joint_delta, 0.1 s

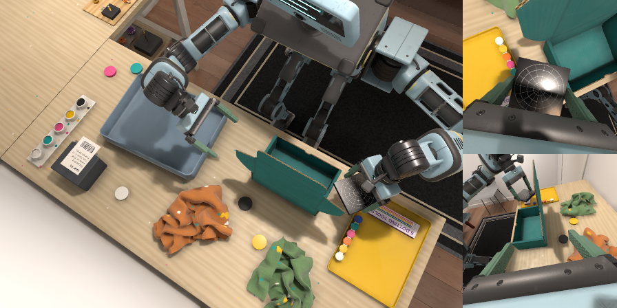R joints 113 19 -35 79 -78 90 -36, 586 -38 231, -5 84 -54, 100 7 2, 110. L joints 123 73 -61 114 -82 93 6, 495 352 126, 28 -20 -94, -60 -80 0, 99. Torso joints 251. Base. Camera 889 240 1124, -28 -24 -93, -54 84 -5

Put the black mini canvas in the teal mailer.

R500500500500500500500500 L512410487551434519747497 B500500500
